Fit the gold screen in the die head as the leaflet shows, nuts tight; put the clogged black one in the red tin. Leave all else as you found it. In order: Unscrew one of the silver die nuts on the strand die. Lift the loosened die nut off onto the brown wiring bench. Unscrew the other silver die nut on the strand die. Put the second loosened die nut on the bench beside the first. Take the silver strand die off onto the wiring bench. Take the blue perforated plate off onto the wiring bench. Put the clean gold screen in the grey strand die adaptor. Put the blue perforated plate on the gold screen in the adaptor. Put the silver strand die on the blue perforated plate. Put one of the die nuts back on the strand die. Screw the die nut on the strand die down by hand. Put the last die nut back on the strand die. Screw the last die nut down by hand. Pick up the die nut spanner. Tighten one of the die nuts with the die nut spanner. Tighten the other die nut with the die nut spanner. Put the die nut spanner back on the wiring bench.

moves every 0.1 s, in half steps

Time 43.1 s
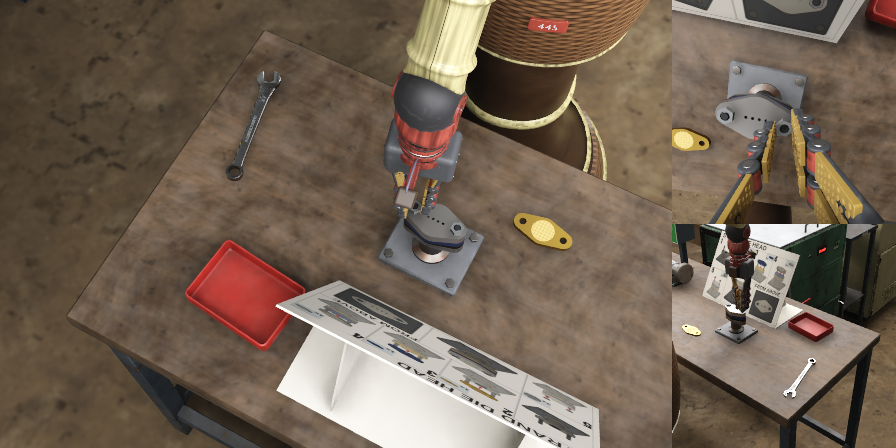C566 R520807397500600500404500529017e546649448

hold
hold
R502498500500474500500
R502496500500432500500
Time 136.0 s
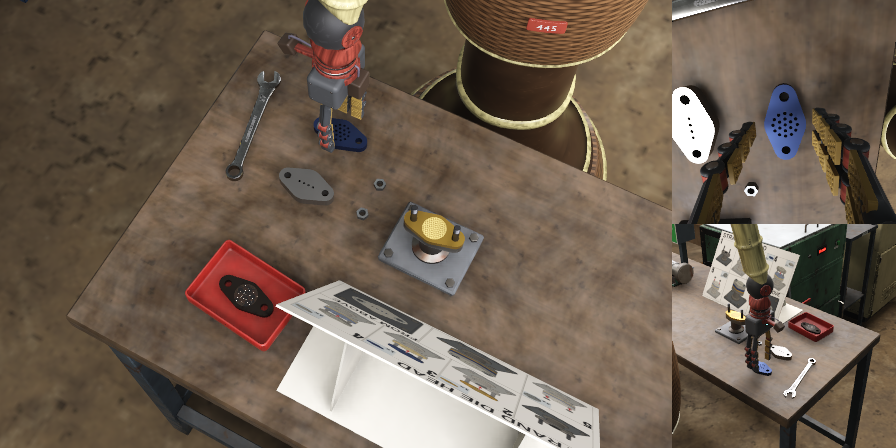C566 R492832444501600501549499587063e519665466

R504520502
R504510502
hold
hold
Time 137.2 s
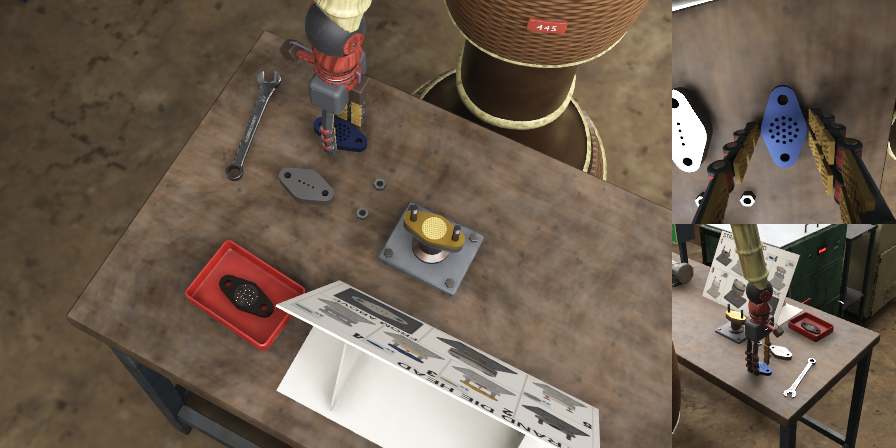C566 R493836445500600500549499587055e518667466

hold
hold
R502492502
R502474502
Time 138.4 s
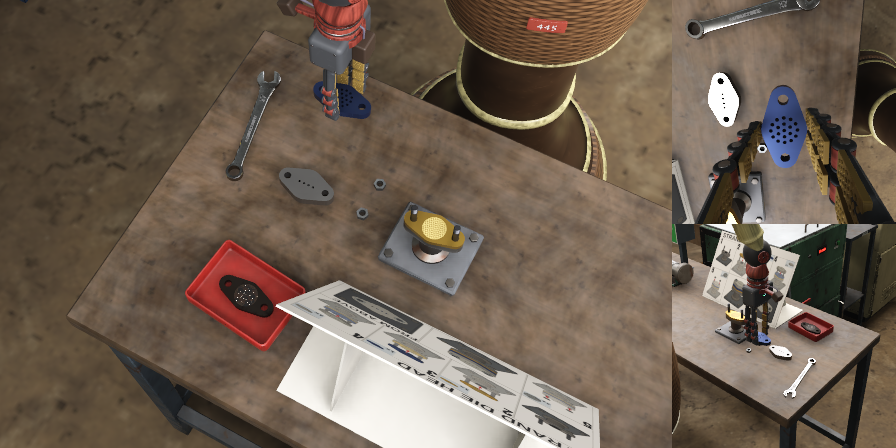C566 R495804441500600500549500587048e533643474

R554476419
R561494411
R561496411
R561496411
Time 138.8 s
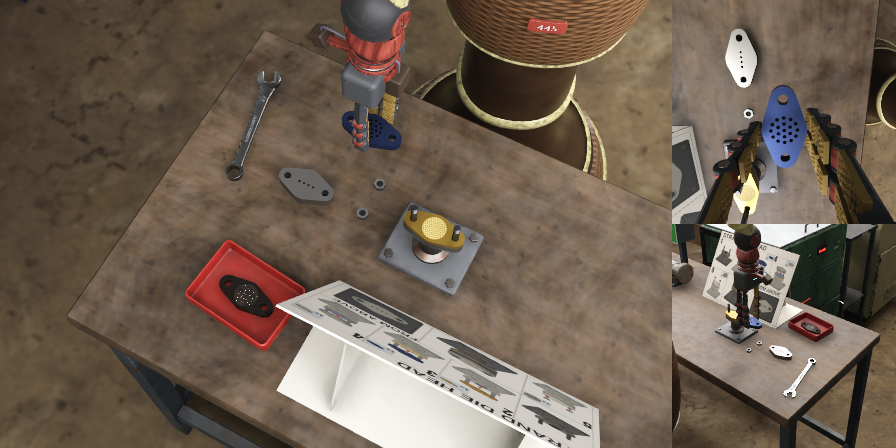C566 R506802424499600501549499587048e540643465

R561494411
R563496411
R561496409
R558498413
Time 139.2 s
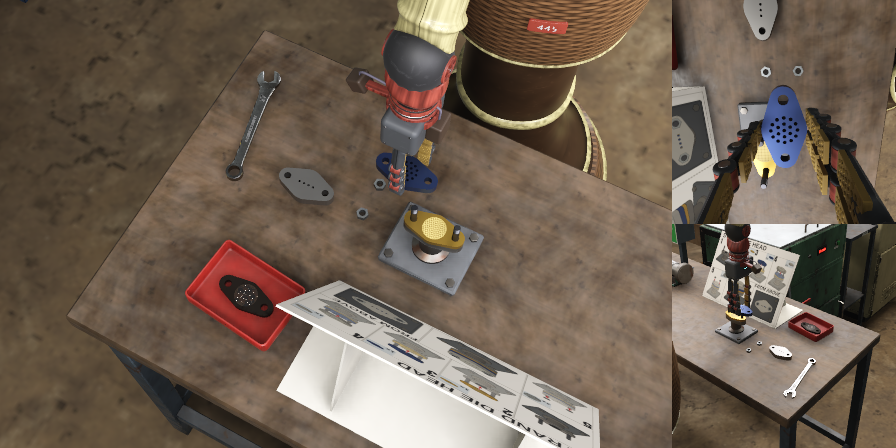C566 R518802406500600501549500587048e547645456

R554498421
R539508443
R523516466
R511514489
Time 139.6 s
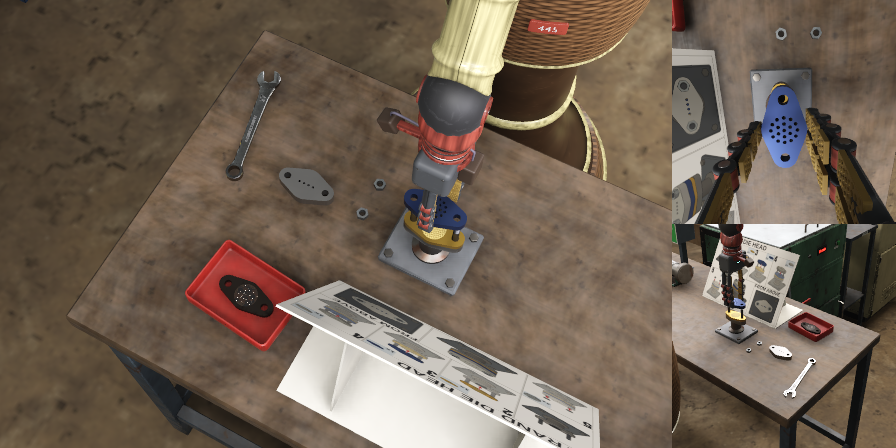C566 R527804394500600501549500587048e551649449

hold
hold
hold
hold
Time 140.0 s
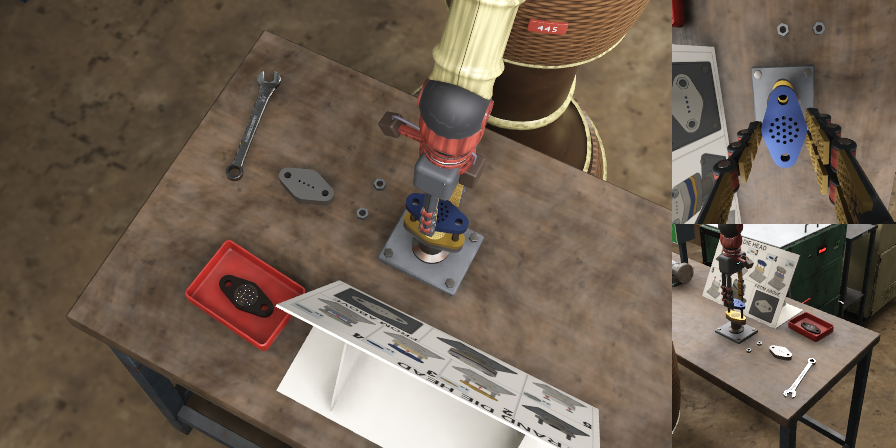C566 R527805393500600500549500587048e551649448

R500504500
R500510500
R500516502
R500518502
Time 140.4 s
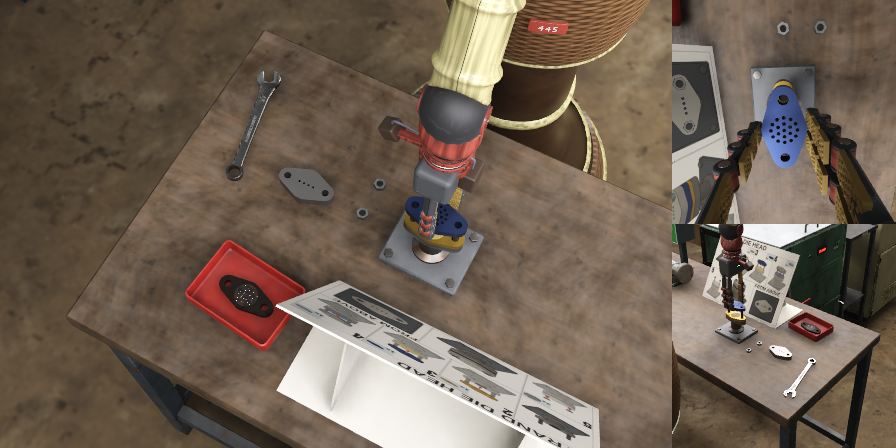C566 R527807393500600500549500587048e551651447

R502526502
R502534502
R502532502
R500520502
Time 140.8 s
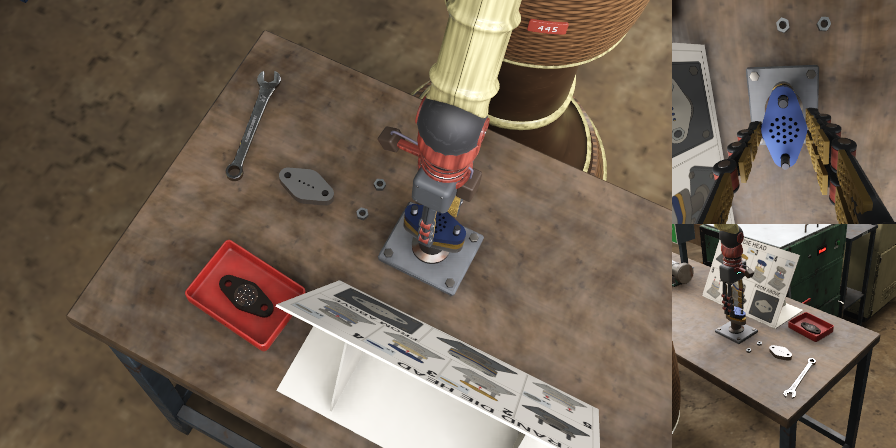C566 R527814393500600500549500587048e549656444

R500508502
R502498502
hold
hold
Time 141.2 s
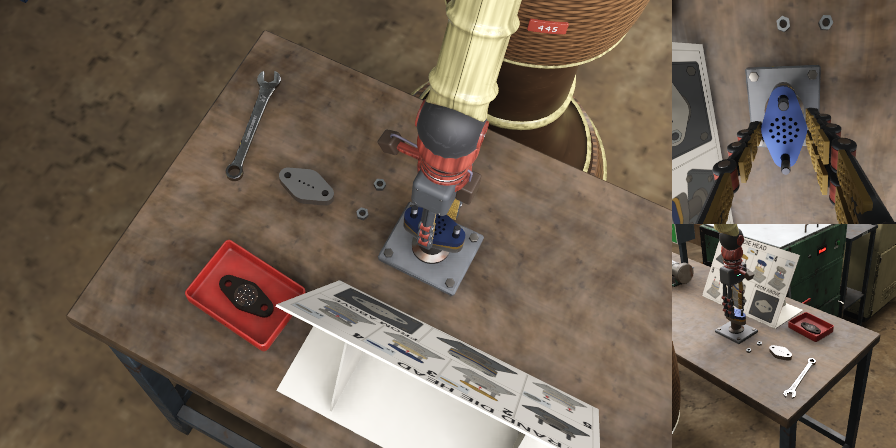C566 R527815393500600500549500587048e549657443

R502500502500502500515
hold
hold
hold
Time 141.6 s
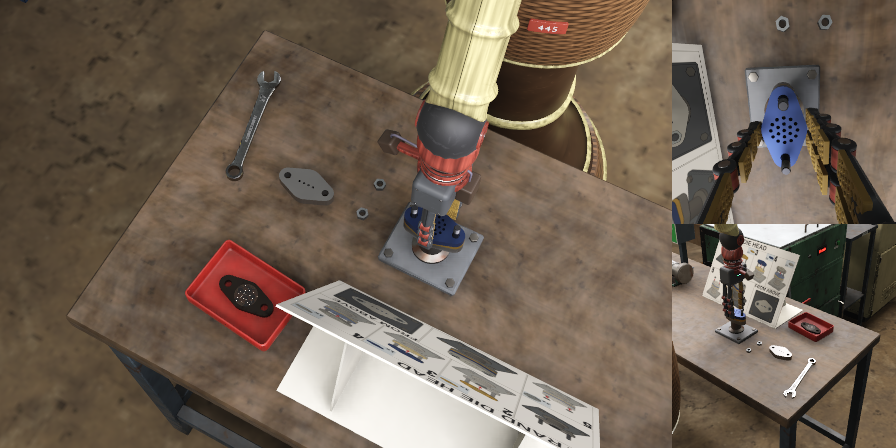C566 R527815393500600500550500587048e549657443

hold
hold
hold
hold
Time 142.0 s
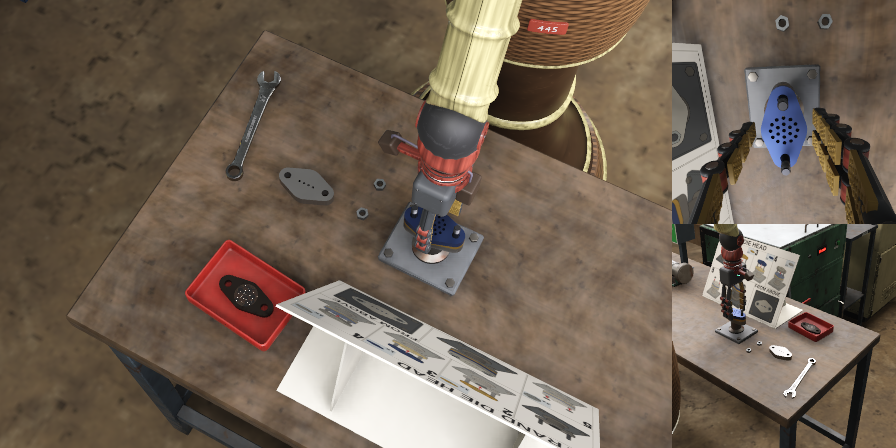C566 R527816393500600500550500587063e549657443

R500484502
R500462502
R496440504498500502500
R487428511496500504500
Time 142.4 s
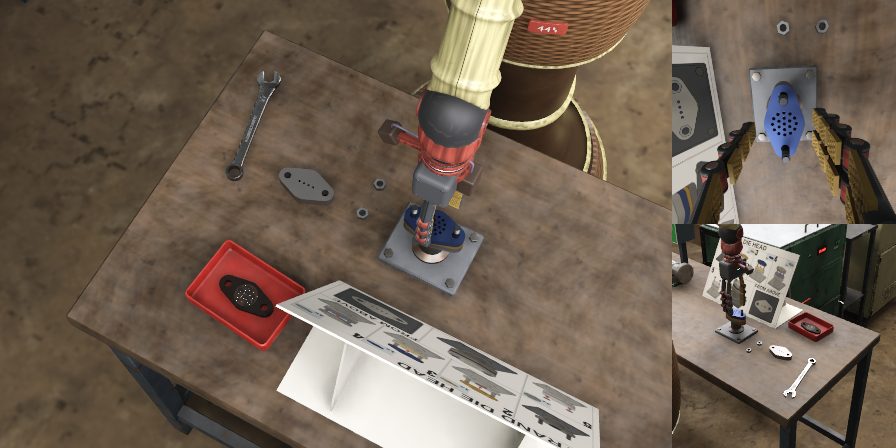C566 R526808393499600499550501587063e550653446

R466436521487500509500
R438458536478500516500
R417482550474500520500
R406490556476500518500
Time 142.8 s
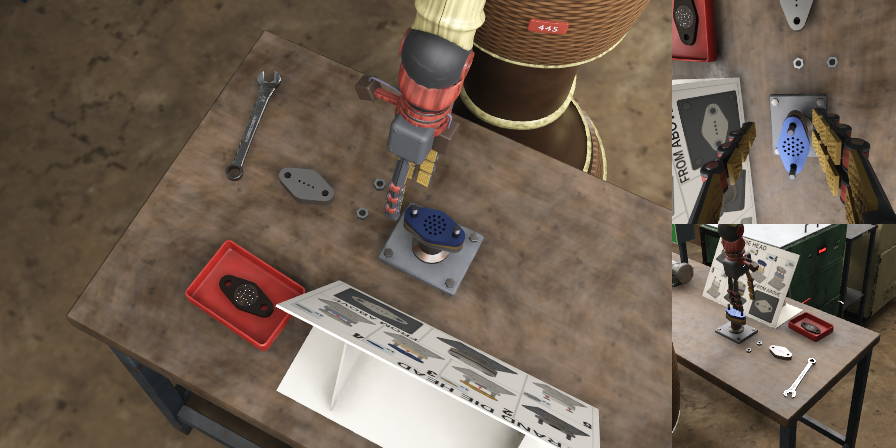C566 R516801399491599486549517586063e549644458

R400492557483500512500
R400496559495500506500
R400502561508500497500
R404510561521500486500
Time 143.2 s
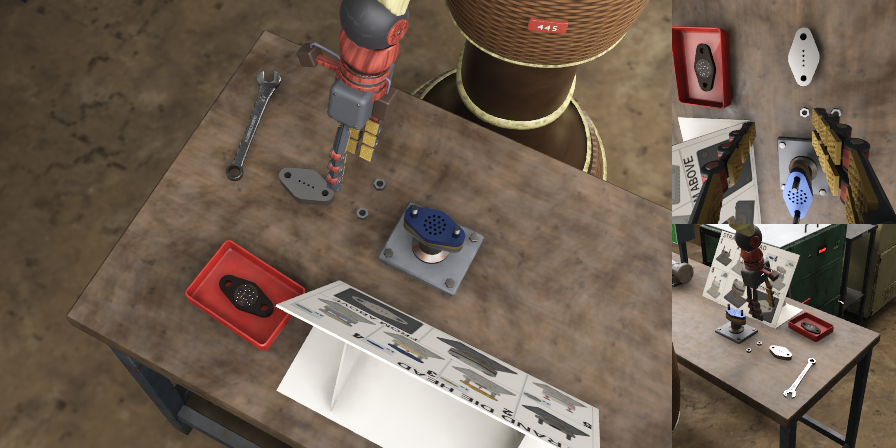C566 R496801411487597481548523585063e539644466

R412526556528500483500
R427548547528500483500
R450568536521500488500
R476578522513500493500
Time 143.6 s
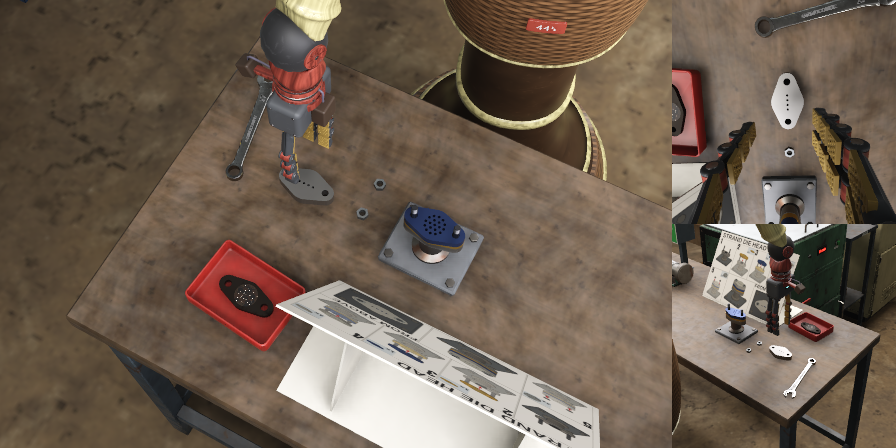C566 R479812420500600499549501587063e524654463

R495576512
R502562504
R504538502
R504516502
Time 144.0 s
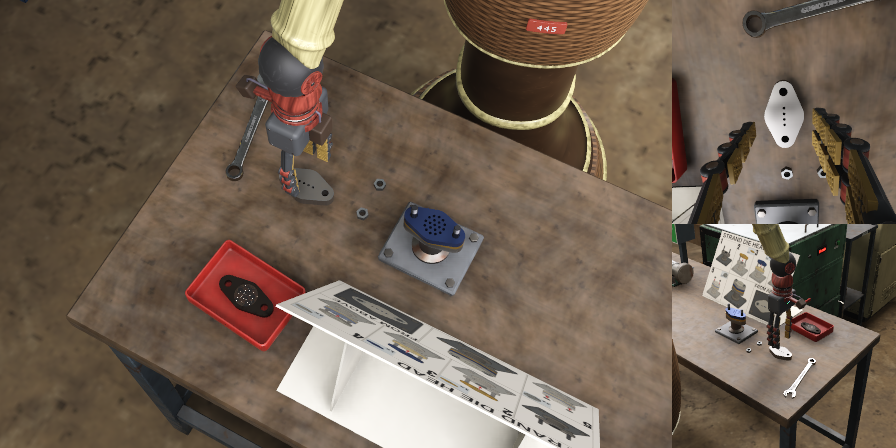C566 R479823421500600500549500587063e519664459

R502502502
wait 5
R504496502
hold
hold
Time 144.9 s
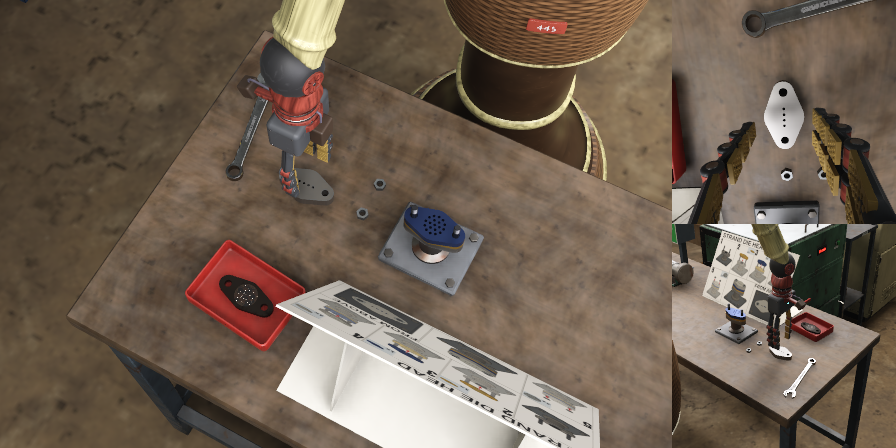C566 R479823421500600500549500587063e519665459

R502496500
hold
R502498500500500500504
R502514502
R502532502
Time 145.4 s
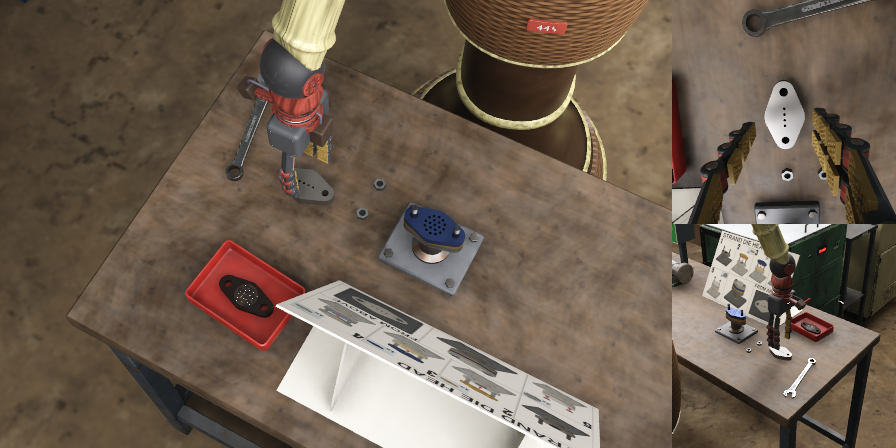C566 R479824421500600500549500587063e519666458

R502544504
R500544500
R502534502
R504522502
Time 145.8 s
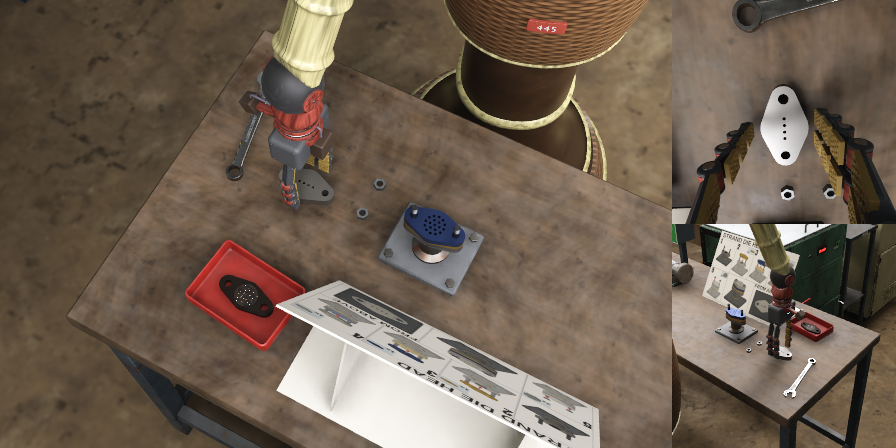C566 R479834421500600500549499587067e516673456

R502508502
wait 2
R502496500
hold
R502496500500500500473
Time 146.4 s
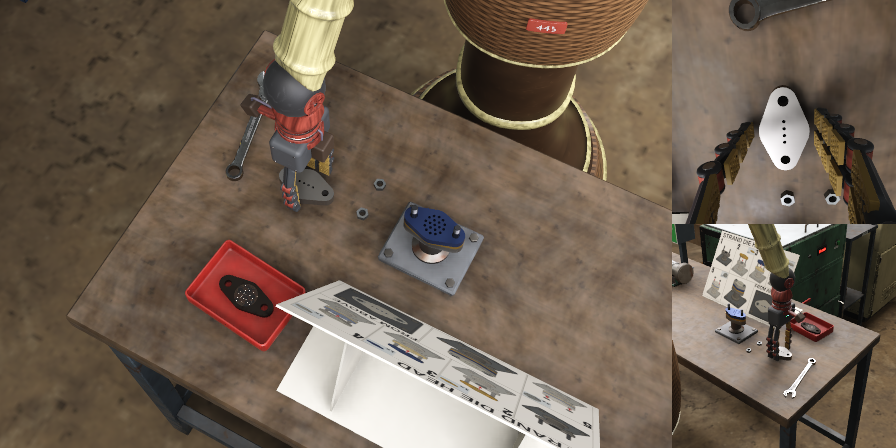C566 R479835421500600500549500587067e515674455

hold
hold
hold
hold
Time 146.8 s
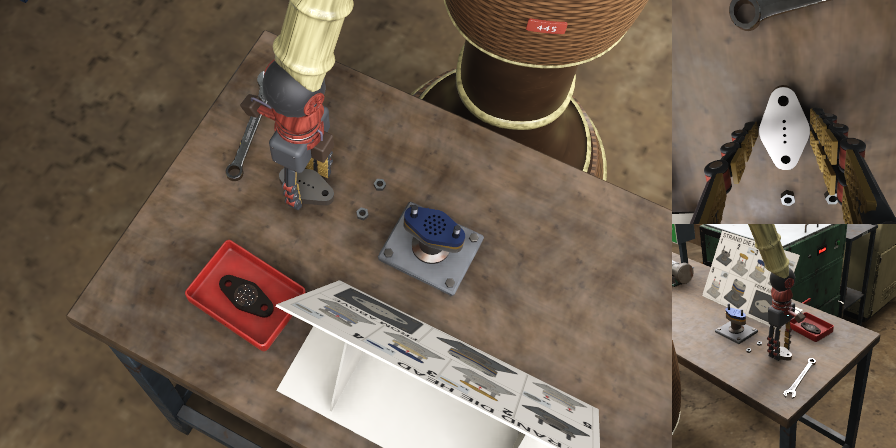C566 R479835421500600500549500587055e515674455

hold
hold
hold
R502484502
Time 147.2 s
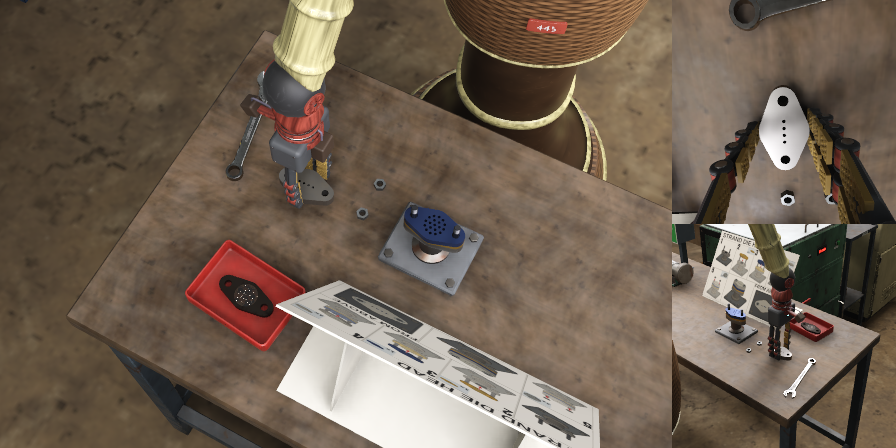C566 R479835421500600500549500587052e515674455

R502462502
R500430500
R500404500
R502390500
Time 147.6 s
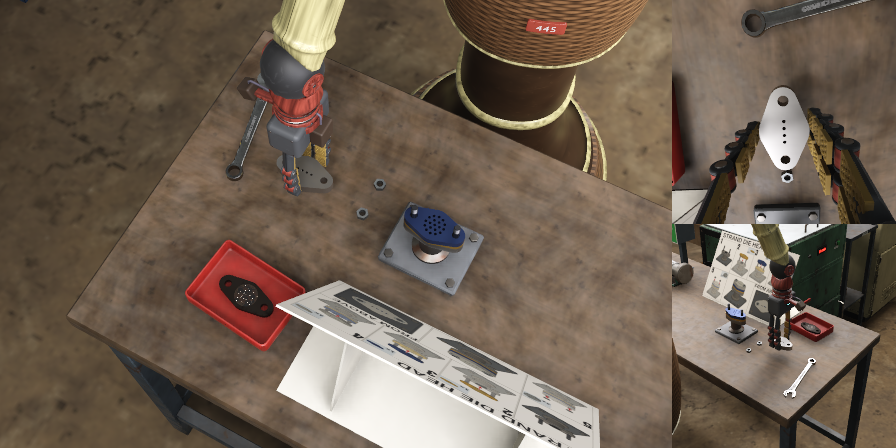C566 R479822421500600500549500587052e519665458

R502388500
R517398492
R540414478
R566440462
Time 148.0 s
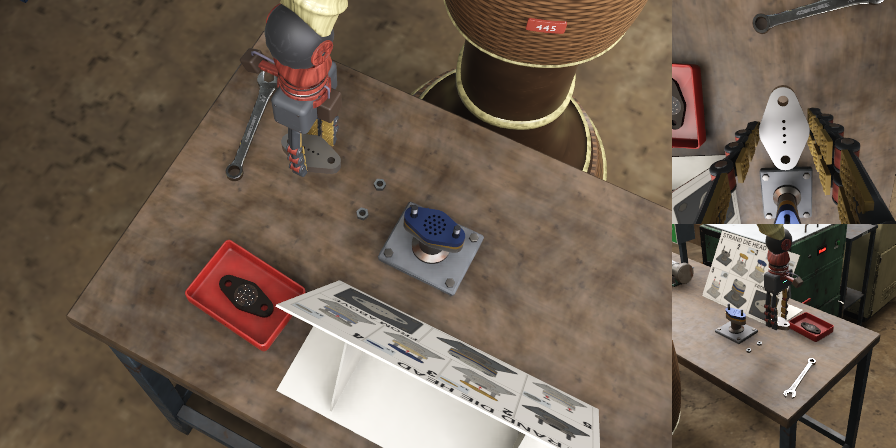C566 R484803418500600500549500587052e527651463

R585468452
R597490447
R600496445
R600496445
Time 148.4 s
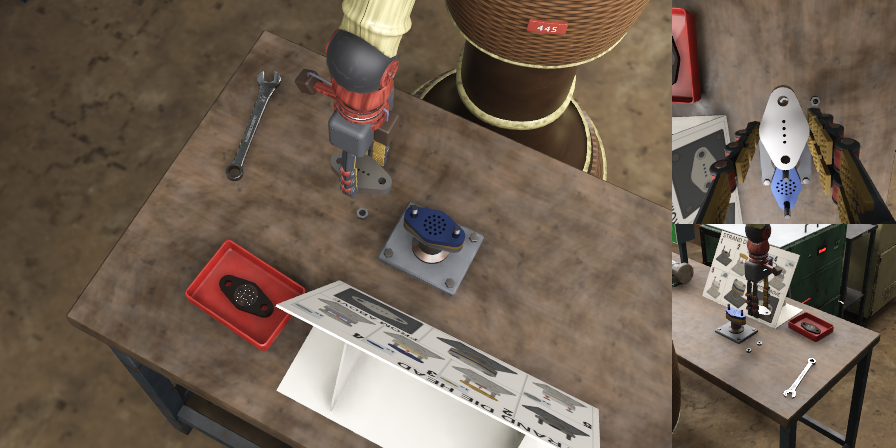C566 R500802408499600501549500587052e538648458

R598494445
R596492445
R593492446
R579500455
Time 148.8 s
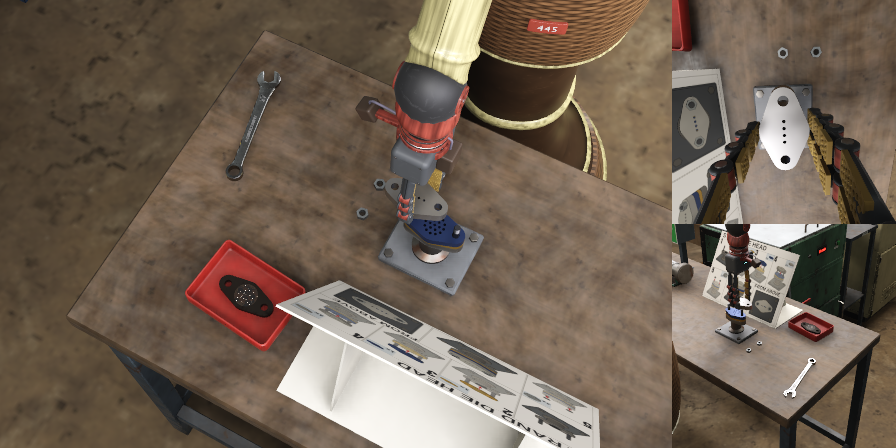C566 R520802397500600501549500587052e548647452

R553512471
R527516486
R509508495
hold
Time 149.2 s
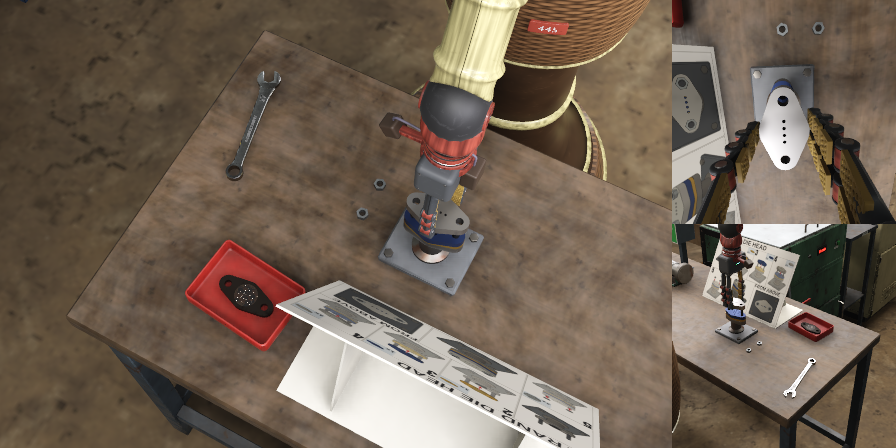C566 R527805393500600500549500587052e551649448

hold
hold
R502500502
R502510502
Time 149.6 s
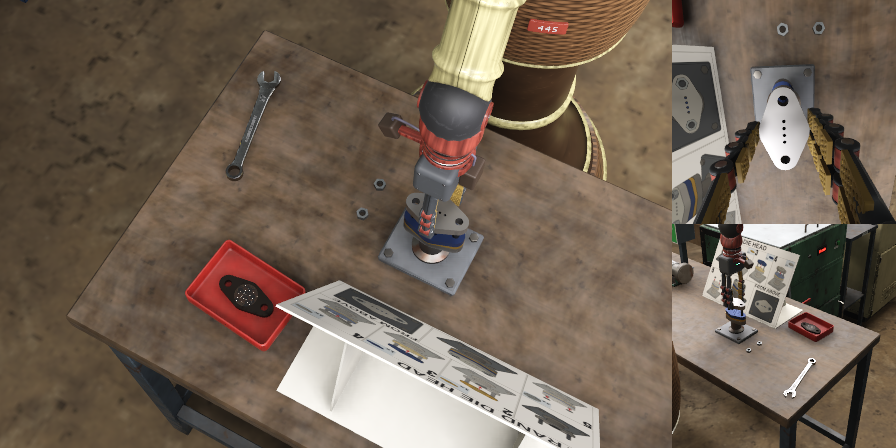C566 R527805393500600500549500587052e551650448

R502520502
R500526502
R500524502
R502520504
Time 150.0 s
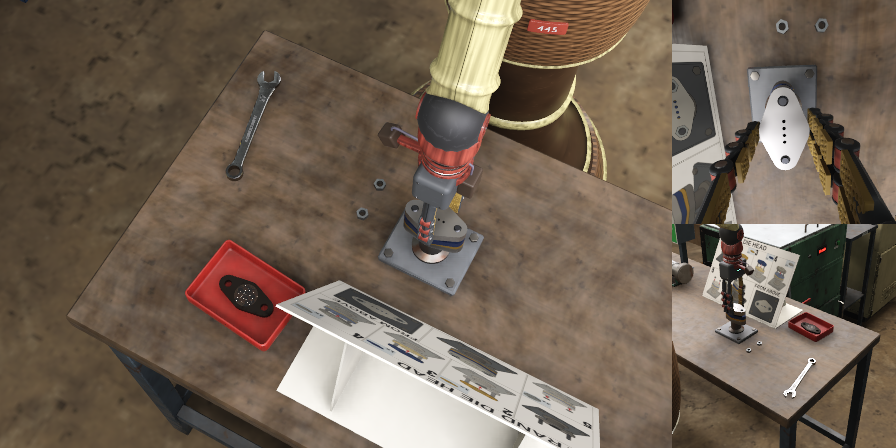C566 R527811393500600500549500587052e550653445

R502508502
hold
hold
R502498502500500500510
hold
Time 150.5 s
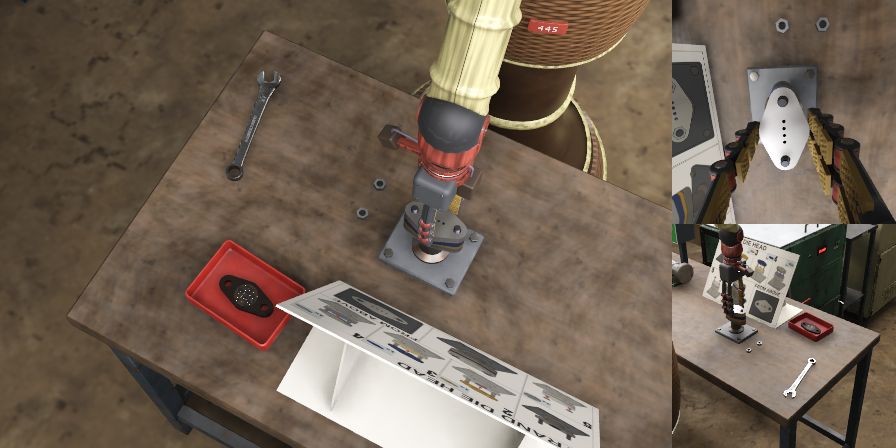C566 R527812393500600500549500587052e549655445

hold
hold
hold
R500498502
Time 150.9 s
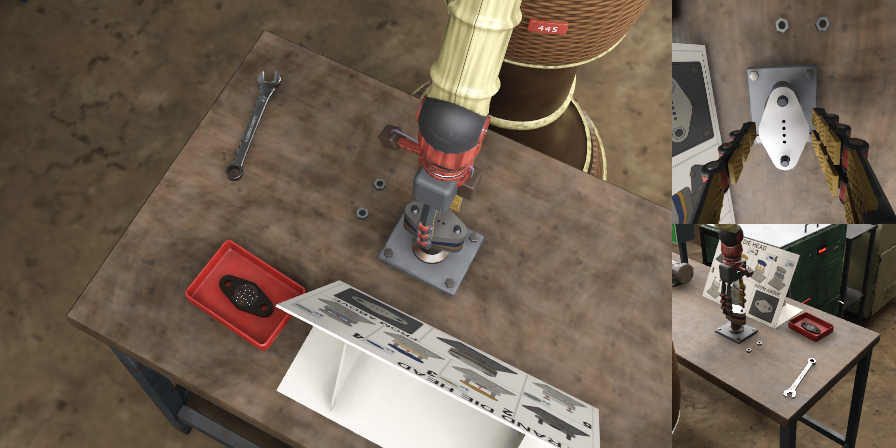C566 R527813393500600500549500587062e550655444

R500484502500502500500
R500460504500504500500
R488444519498510500500
R471446548500516500500
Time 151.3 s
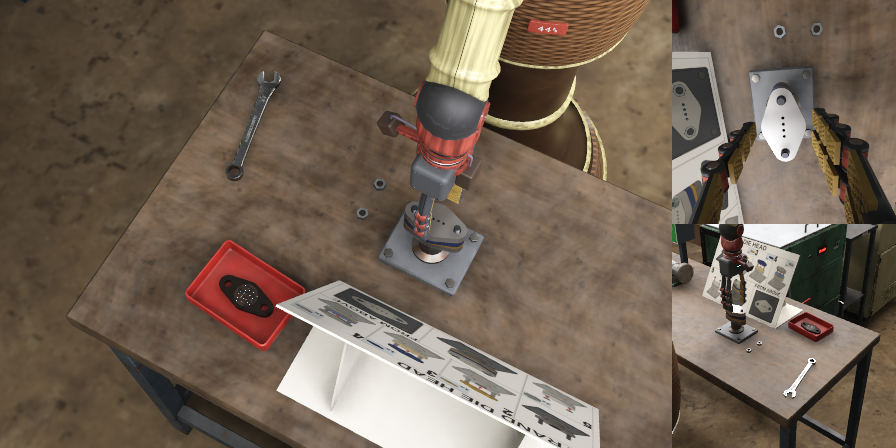C566 R525805395500600500553500585062e550650448

R455462574500520500500
R443480589500522500500
R439500597500522500500
R439512595502522500500
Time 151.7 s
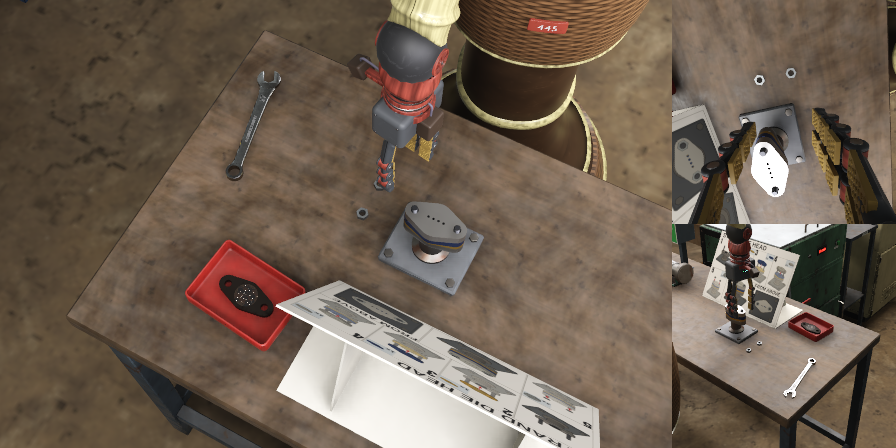C566 R516802411500600499564500577062e545644458

R453532574502522500500
R473560548502522500500
R490582523502520502500
R497586508502516502500
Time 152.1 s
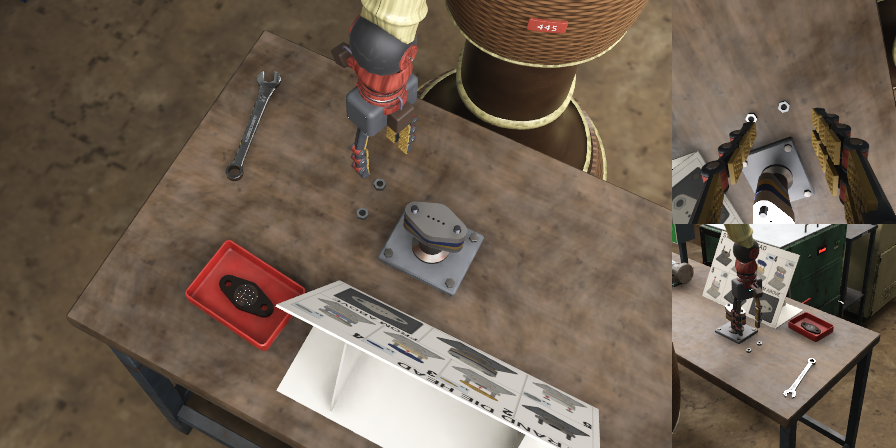C566 R508816421501600500576499565062e536651459

R502576502500514502500
R504558502500512502500
R504536502
R504514502
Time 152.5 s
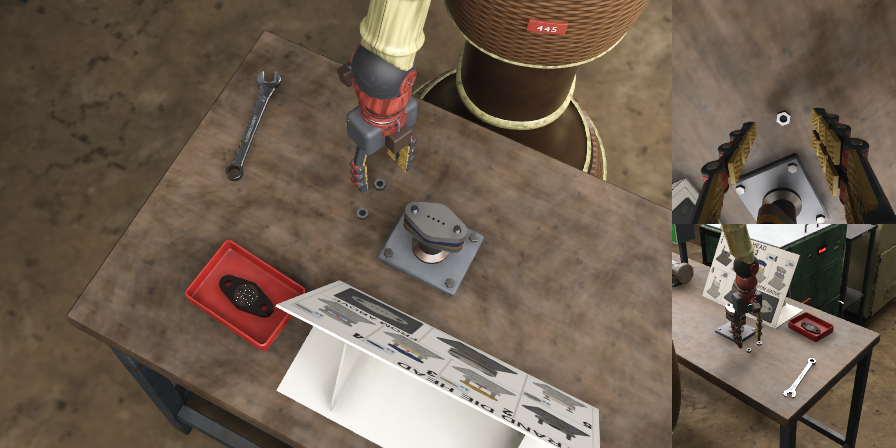C566 R508827421500600500580499560062e532661453

hold
hold
hold
R502506502500514500467
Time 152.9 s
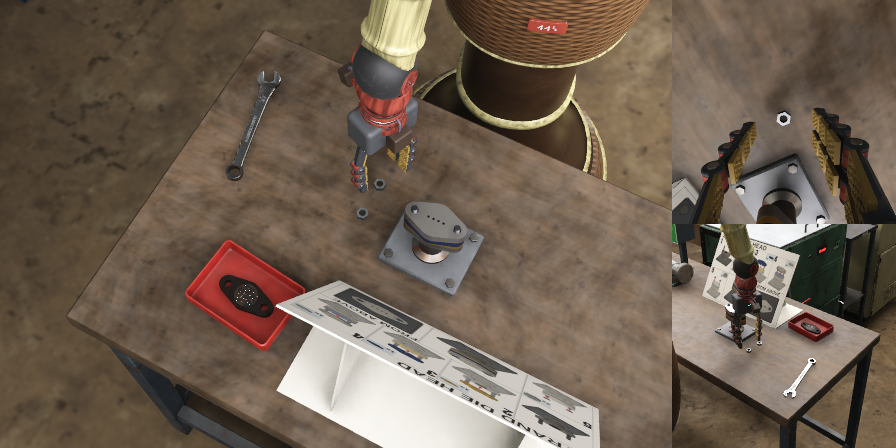C566 R508827421500600500580500560062e532661453

R500518502500526500500
R502528502500530500500
R502532500500524500500
R502528500
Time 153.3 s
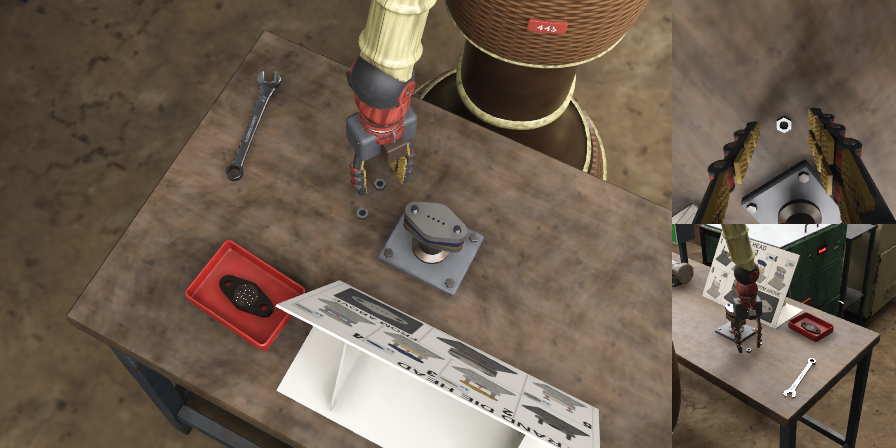C566 R508833421500600501590499544051e531666451

R502520502
R502510502498500502500
hold
hold
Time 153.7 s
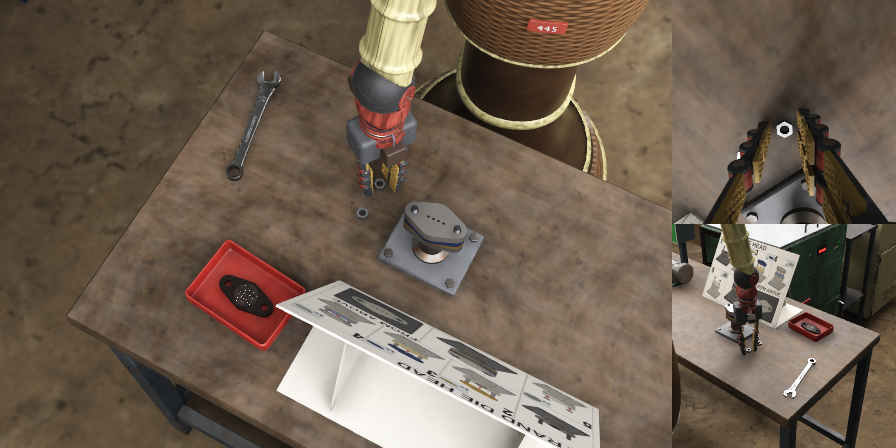C566 R508836421500600500590500543029e530668450

R502496502500500500500
hold
R502496502500500500478
hold
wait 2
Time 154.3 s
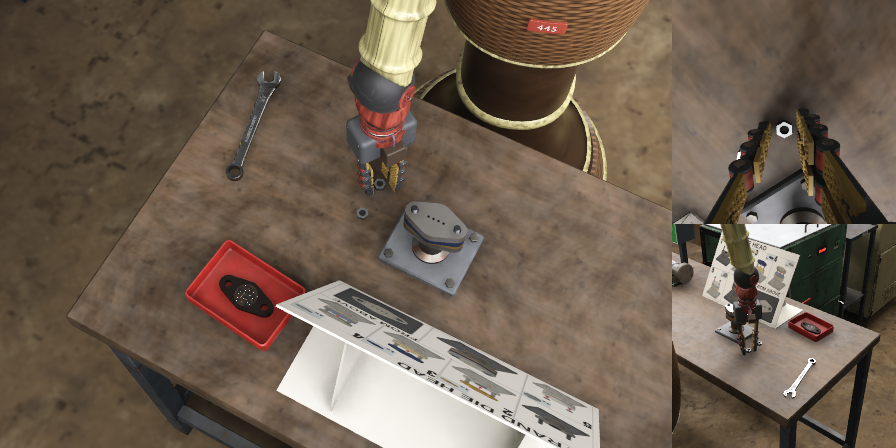C566 R508836421500600500590500543026e530668450

hold
hold
hold
hold
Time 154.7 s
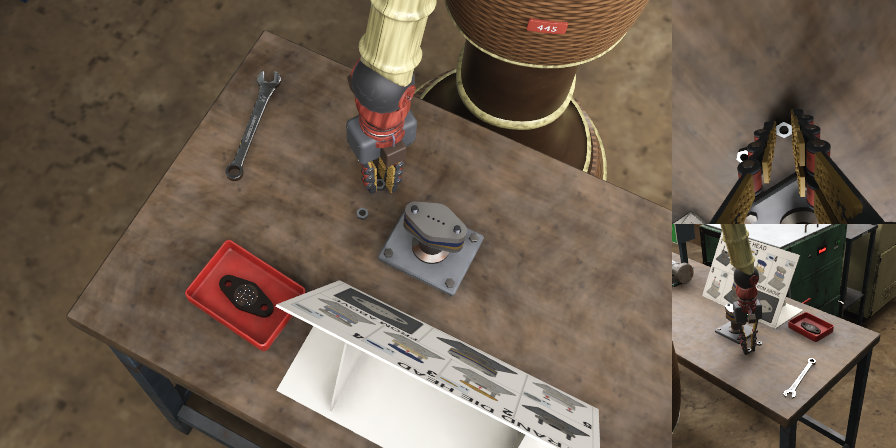C566 R508836421500600500590500543016e530668450

R502484500500498500500
R502462500500494500500
R502434500500486500500
R502412502500476500500
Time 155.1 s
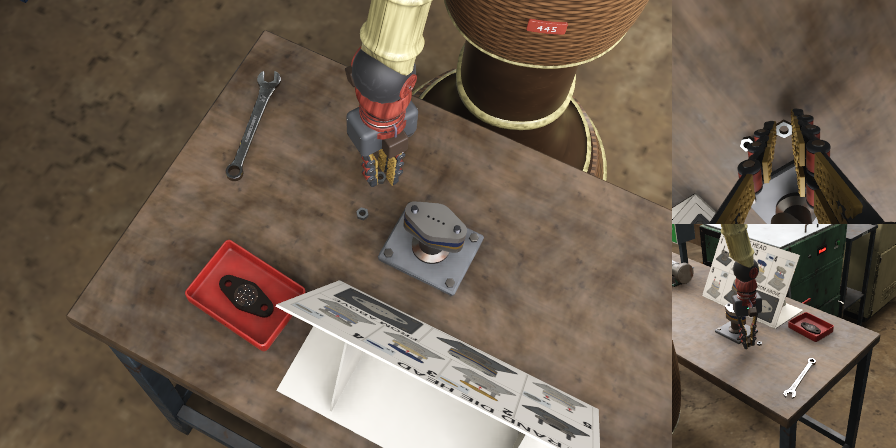C566 R508827421500600500587500549016e532663453

R502398500500470500500
R502394500500468500500
R509402491502466498500
R523416472502464498500
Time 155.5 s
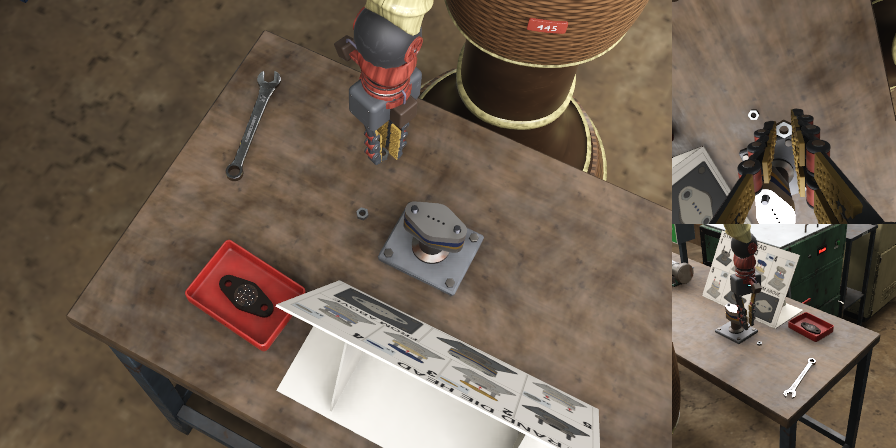C566 R509809421500600499576501565016e538648460

R541442450502462500500
R557470429500462500500
R568490418500464498500
R572498414500464498500
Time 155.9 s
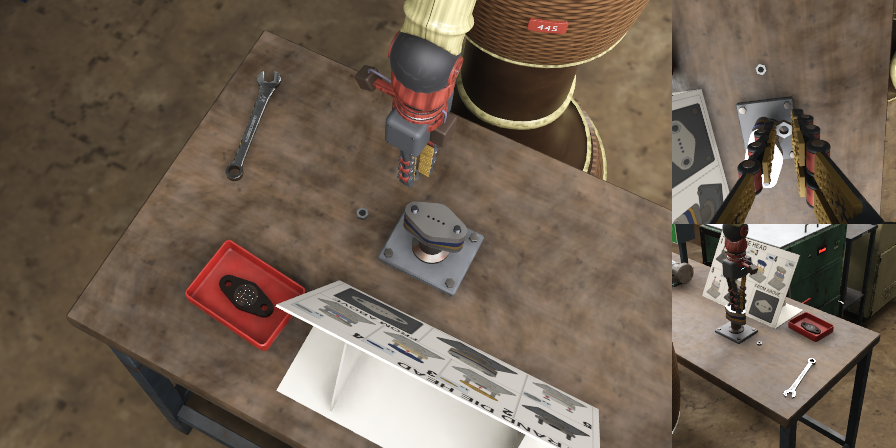C566 R521802406500600501554499584016e547645456

R570496416498466500500
R568496422498468500500
R554502437498470498500
R536516457498476498500
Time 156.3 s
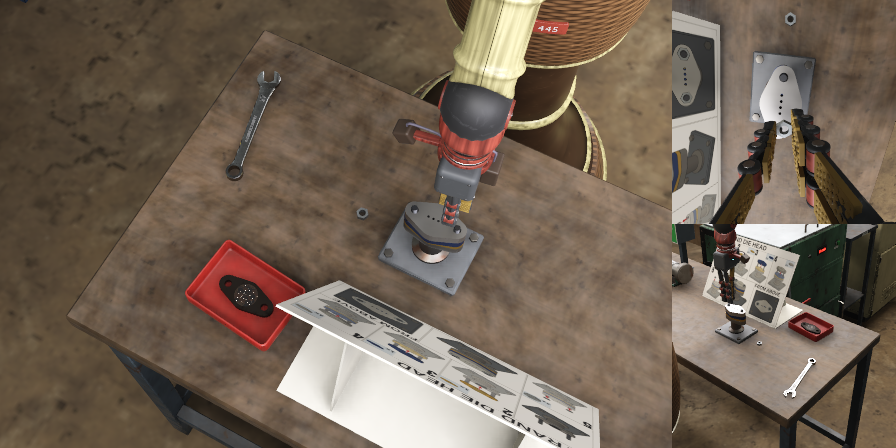C566 R533803391500600501534499594016e555647448

R518520478498484498500
hold
R500500500498498500500
hold
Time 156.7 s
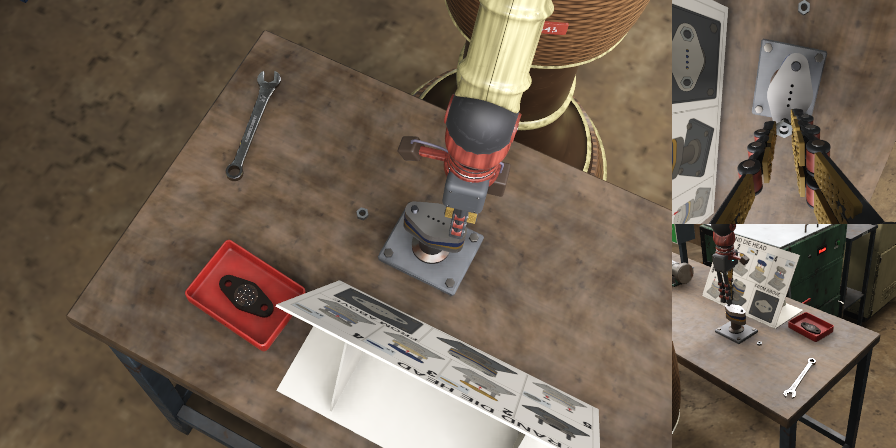C566 R534805389500600500529500596016e555650445

hold
hold
hold
hold
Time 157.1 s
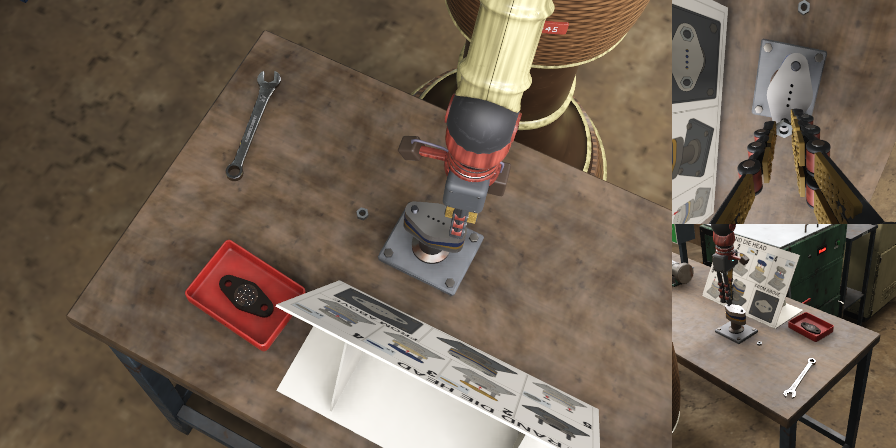C566 R534805389500600500529500596016e555650445

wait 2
R498500504
R498506504
R500508504
R500508502
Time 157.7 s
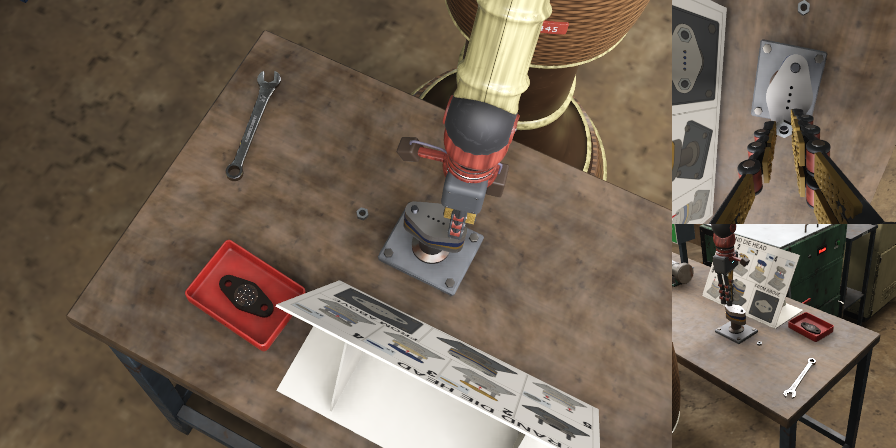C566 R534807389500600500529500596016e555651445

hold
R500502502500504500500
R500502502500510500500
R500502502500520500500
